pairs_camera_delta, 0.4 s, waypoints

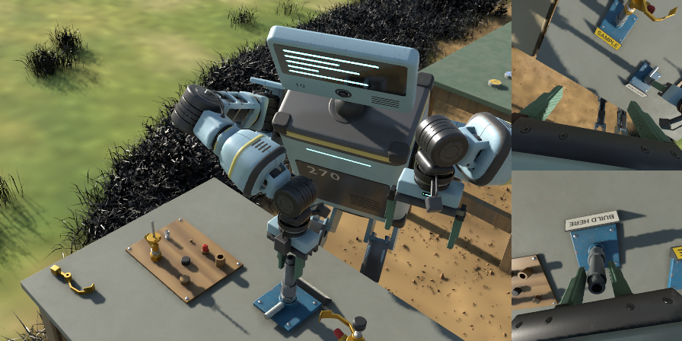R 80 224 1351, -2 81 58, 74 40 -54, 37. L 316 118 1132, -2 81 58, -90 -27 34, 110. Base. Camera 1914, 2 -81 -58

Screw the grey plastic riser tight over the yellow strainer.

R: position x=+0 y=+0 z=+0 rotation rx=+0.6 ry=-39.4 rz=-27.9 | L: position x=+0 y=+0 z=+0 | base forward=-1 left=+0 turn_left=+0.0
